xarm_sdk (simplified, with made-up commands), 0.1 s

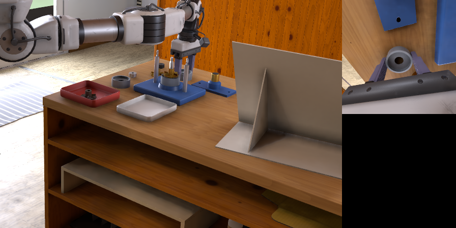R 863 263 15, -1 1 -100, -90 -44 0, 58. Base. Camera -37 -1320 608, 44 81 -38, 89 -45 7
arm.set_servo_cartesian([863.3, 263.3, 15.1, 179.8, 0.8, -63.9])
arm.set_gripper_position(446)
base.move(0.0, 0.0, 0.0)

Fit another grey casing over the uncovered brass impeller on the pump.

arm.set_servo_cartesian([863.3, 263.3, 22.1, 179.8, 0.7, -63.9])
arm.set_gripper_position(357)
base.move(0.0, -0.2, 0.0)
